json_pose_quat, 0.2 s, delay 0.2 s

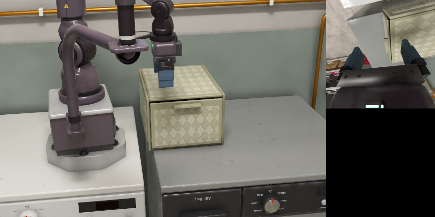R 218 -91 250, 1 8 -100, 10 99 8, 94. Camera -38 -1232 639, 20 90 -38, 97 -23 -3
{"arm": {"position": [0.218, -0.091, 0.250], "rotation": [0.001, 0.049, 0.998, 0.040], "gripper": 0.094}}

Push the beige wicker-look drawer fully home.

{"done": true}
